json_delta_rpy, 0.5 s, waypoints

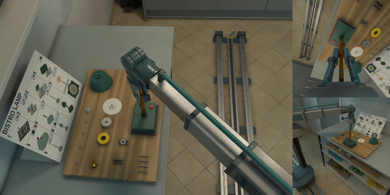R 553 573 227, 0 0 -100, -51 86 0, 16. Base. Camera -57 397 1218, 52 13 -85, 12 -99 -8

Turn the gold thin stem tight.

{"arm": {"position": {"x": 0.0, "y": 0.0, "z": -0.1}, "rotation": {"roll": 0.0, "pitch": 0.0, "yaw": -70.4}, "grip": 0.08}, "base": {"forward": -0.1, "left": 0.0, "turn_left": 0.0}}
